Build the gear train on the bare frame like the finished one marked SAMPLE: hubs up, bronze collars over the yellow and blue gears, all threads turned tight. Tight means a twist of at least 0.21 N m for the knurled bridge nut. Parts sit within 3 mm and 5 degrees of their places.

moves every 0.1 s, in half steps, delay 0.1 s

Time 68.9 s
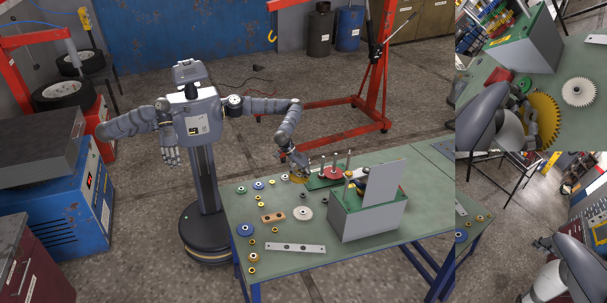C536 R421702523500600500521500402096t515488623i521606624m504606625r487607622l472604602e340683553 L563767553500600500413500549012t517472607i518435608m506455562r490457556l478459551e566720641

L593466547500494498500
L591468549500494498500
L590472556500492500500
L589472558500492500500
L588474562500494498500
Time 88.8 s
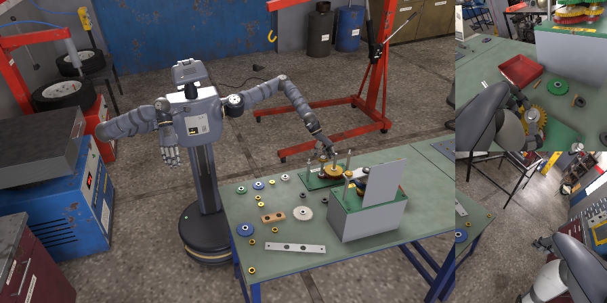C536 R421702524500600500521500402096t515488623i521606624m504606625r487607622l472604602e340683553 L597770584481589459408499539012t517472607i518435608m506455562r490457556l478458551e556704686

L500564502
L498564502
L498560500
L500548500
L500534500
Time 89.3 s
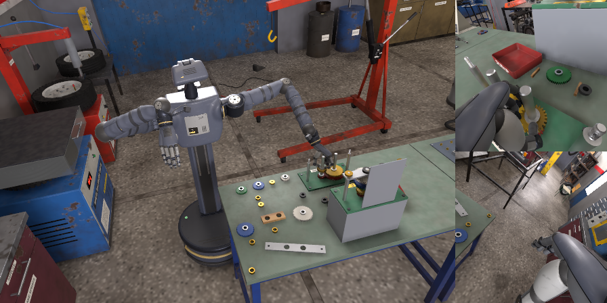C536 R421702524500600500521500402096t515488623i521606624m504606625r487607622l472604602e340683553 L597787584481589458408499539012t517472607i518435608m506455562r490457556l478458551e559707681

L498522502
L498514502
L500506500
hold
hold
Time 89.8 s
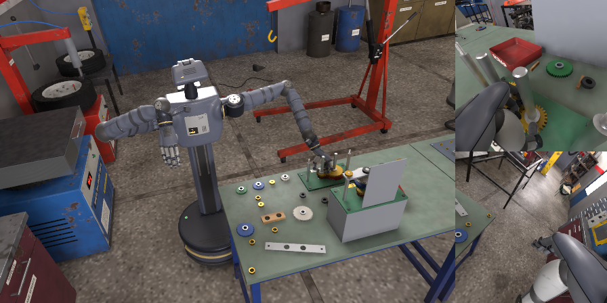C536 R421702524500600500521500402096t515488623i521606624m504606625r487607622l472604602e340683553 L597793584481589458408499539012t517472607i518435608m506455562r490457556l478458551e560710679

Lt501496498i501505498
Lt499500500i500501500
L498498500t500502500i500499500
L498494500t499503500i499497500
L500484500t500504500i500496500
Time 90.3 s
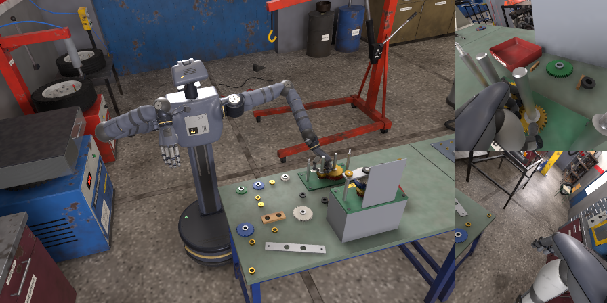C536 R421702524500600500521500402096t515488623i521606624m504606625r487607622l472604602e340683553 L596793584481589458408499539014t517473607i517434609m506455562r490457556l478458551e560710679

L500470500t499508500i499491499m500501503r500501502l500501501
L500442500t498509501i499490499m500501506r500504503l501502505e488486523
L500418502t499507500r500501505l500502503e485482527
L498400500m500500506r500501504l501502505e482480532
L498390500m500500506r500500507l501501504
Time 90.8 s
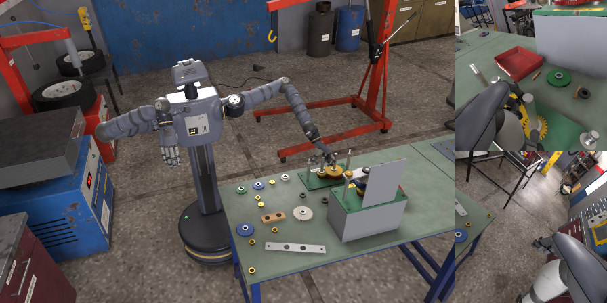C536 R421702524500600500522500402096t515488623i521606624m504606625r487607622l472604602e340683553 L597779584481589458408499539029t516484607i516423607m506456568r490459560l478460555e557706683

L498388500r500501505l501501504
L500390500r500500504l500500502
L502396498m500500501l500500501
L500412498r500500501l500500501
L500454500
